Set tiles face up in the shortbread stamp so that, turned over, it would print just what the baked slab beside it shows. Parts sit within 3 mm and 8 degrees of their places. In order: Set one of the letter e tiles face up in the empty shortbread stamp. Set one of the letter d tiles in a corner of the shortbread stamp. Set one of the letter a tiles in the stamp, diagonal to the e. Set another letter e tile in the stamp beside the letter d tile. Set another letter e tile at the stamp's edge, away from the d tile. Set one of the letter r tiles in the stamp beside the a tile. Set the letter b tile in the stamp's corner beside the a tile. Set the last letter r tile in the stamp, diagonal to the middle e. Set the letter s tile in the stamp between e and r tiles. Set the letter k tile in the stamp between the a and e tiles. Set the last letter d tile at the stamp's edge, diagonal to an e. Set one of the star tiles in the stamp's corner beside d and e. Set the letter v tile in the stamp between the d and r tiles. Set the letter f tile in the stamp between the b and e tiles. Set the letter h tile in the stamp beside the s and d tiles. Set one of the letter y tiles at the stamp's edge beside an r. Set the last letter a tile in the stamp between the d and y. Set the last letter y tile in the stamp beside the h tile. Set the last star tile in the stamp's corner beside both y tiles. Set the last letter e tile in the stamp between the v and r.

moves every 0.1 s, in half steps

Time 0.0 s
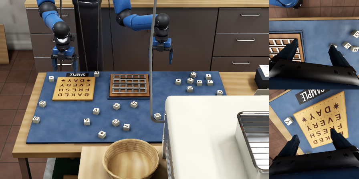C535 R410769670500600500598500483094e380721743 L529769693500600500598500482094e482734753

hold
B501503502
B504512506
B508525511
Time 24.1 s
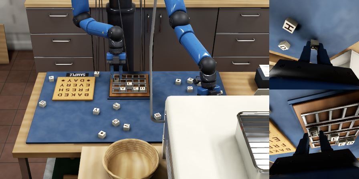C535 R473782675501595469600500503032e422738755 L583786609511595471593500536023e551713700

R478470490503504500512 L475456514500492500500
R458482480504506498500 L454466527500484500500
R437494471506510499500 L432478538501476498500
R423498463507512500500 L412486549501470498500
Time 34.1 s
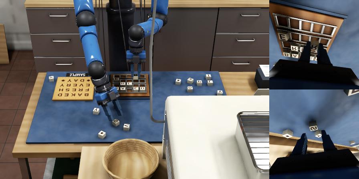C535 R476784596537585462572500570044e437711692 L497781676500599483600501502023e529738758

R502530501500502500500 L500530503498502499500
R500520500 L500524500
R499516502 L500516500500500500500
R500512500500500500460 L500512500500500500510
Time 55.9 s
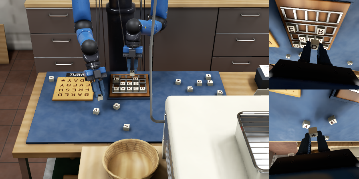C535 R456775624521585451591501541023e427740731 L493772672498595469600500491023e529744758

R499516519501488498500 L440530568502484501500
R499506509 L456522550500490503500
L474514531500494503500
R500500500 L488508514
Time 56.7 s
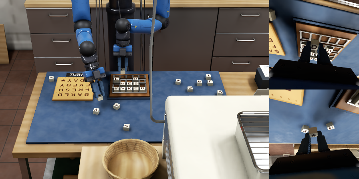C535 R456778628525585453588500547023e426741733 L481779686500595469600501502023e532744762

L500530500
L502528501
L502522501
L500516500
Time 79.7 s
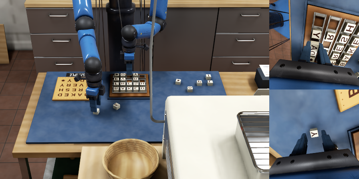C535 R451787617500600500525500597044e435718695 L489783687500600500503500400023e527744755

R502522501 L500520500499500502500
R502516501 L499516502
R500512500500500500460 L499512502500500500510
R500506500500500500460 L500506500500500500509
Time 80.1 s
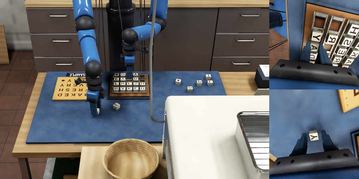C535 R451791617500600500525500597044e435718694 L489787687500600500503500400023e527744756

R500500500500500500460
hold
R500500500500500500460
hold
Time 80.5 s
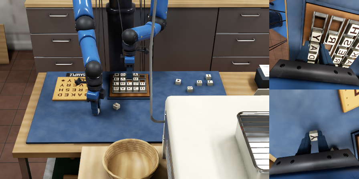C535 R451791617500600501525499597023e435718694 L489787687500600500502500400032e527744756

hold
hold
R500496500 L500496500
R500482500 L500482500
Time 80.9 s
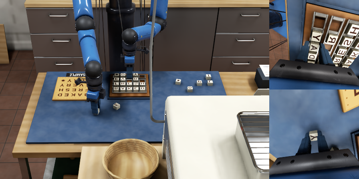C535 R451790617500600500525500597023e435718694 L489786687500600500502500400032e527744756

R502466501 L502468501
R508458510 L510466500500502500500
R520458524502498501500 L523472499500504500512
R539464542502494501500 L545482495500506500500
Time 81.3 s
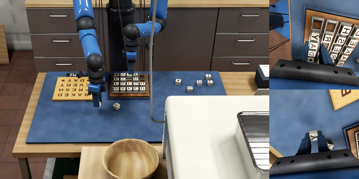C535 R453782619500600500525500597023e435721697 L492780687500600500501500400032e527744755

R558472560500492500500 L566492493500508500500
R573484578500490500500 L583498490500510500500
R581492586500488500500 L593500489500512500500
R584496590500488500500 L596500489501512498500
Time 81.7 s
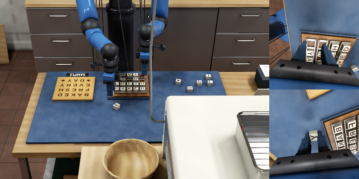C535 R471778638500600500516501599023e440729709 L512779685499600500492500400044e529744759

R584498590503488500500 L596502489500512497500
R583500587503488500500 L596504489498512499500
R583502587500488500500 L597508487498512499500
R584504590500488500500 L598510485500512497500
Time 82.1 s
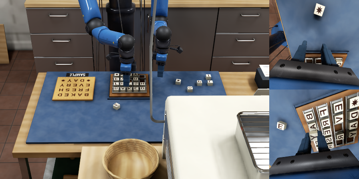C535 R488778658499600500507500600023e444734721 L533780682499600500483500401044e529744759

R582506589501488498500 L595510486500512497500
R574506579501488498500 L586512489501512498500
R565508567501490498500 L575510491501510498500
R546504546501494498500 L553506493498506499500
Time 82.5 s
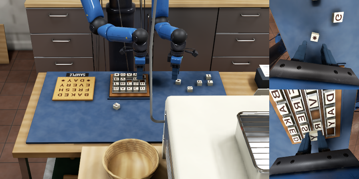C535 R504780674500600500499500600023e448735729 L550783680499600500476500403044e530744755

R527502528502496501500 L532504496498504499500
R511500512 L514502498
R502500504
hold
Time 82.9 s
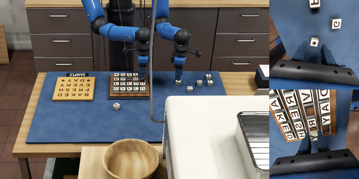C535 R506780677499600500498499600023e449735730 L553783680499600500474500403044e531744754

hold
hold
hold
R500514500 L500516500500502500500
R498528499500500497500 L498530499
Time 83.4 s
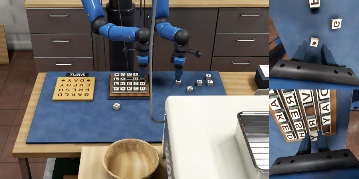C535 R506781677499600500498500600023e449735730 L553785680500600500474500403044e531744755

R498530499 L498528499500502500500
R500522500 L500522500
R499516502 L499516502
R499514502499500502510 L500512500500500500460
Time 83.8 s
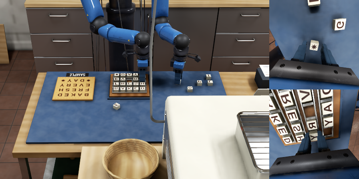C535 R506785676500600500498500600023e448736731 L553790680500600500473500404044e530744755

R500514500500500500509 L500506500500500500460
L501502498500500500460
hold
L500498500500500500470
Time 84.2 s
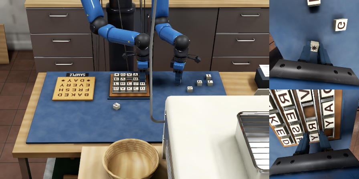C535 R506787676500600500498500600032e448736731 L553791680500600500473500404023e530744756

hold
R499496502 L499496502
R499482502 L500482500
R498466499500498500500 L499466502
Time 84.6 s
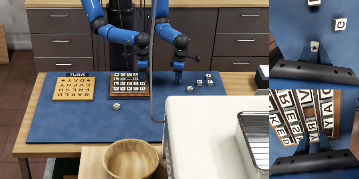C535 R506786677500600500498500600032e448736731 L553789680500600500473500404023e530744755

R495464489500494500500 L492458501500498500500
R486472478500490500512 L479458502500496500500
R473484459502480501500 L459468506500494500500
R462492439500470500500 L442480510500490500500
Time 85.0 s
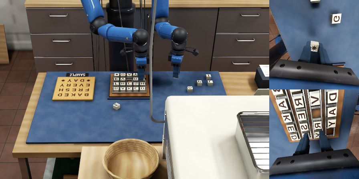C535 R504780673500600500492500600032e448735728 L550781680500600500475500403023e530744755

R451496424500462500500 L428492513502486501500
R445500415499456502500 L418498513502486501500
R444502409499454502500 L414500515500486500500
R442504411500454500500 L414500515500484500500
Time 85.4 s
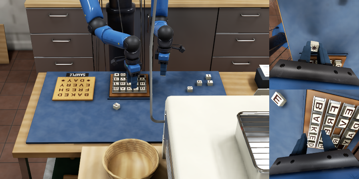C535 R491780653500600501458499591044e447731718 L531780683501600500486500401023e529744760

R442508411498454499500 L415500514499484502500
R446512413498456499500 L416500515500484503500
R450512421500460500500 L423500512500486503500
R456510433499464502500 L434500510500488503500
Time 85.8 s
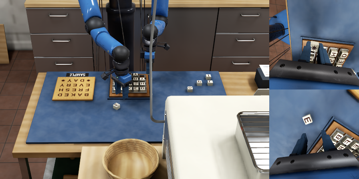C535 R480782634500600501431499573044e445725706 L513780686500600500498500400023e530744761

R470508452497474500500 L453500508500492500500
R482504473498486499500 L472500505500496500500
R491502489500494500500 L488500504
R498498496
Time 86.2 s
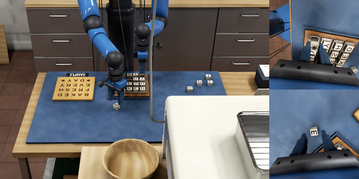C535 R475783627500600501422500563044e444721700 L506780687500600500502500400023e530744760

hold
hold
R502516501 L501514498
R502530501 L501528498
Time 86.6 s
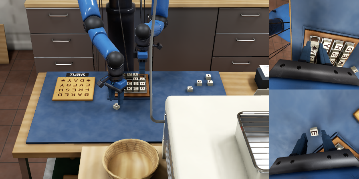C535 R475785627500600501422499563044e445721700 L506781687500600500502500400023e530744760

R502530501 L500528500500498500500
R502522501 L500522500
R502514501 L502516501
R500510500498500499460 L500512503500500500510
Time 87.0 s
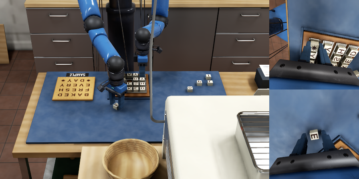C535 R475790627500600501422499563044e445720700 L506786687500600500502500400023e530744762

R500506500498500499460 L500510500500500500509
R500502500500500500460
R500500500 L500500500
R500500500500500500467
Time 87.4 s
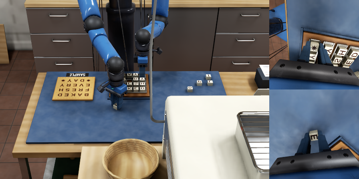C535 R475791627500600500422500563026e445720700 L506787687500600500502500400025e530744762

hold
R500496500 L500496500
R500482500 L500482500
R500466503500502500500 L500466500
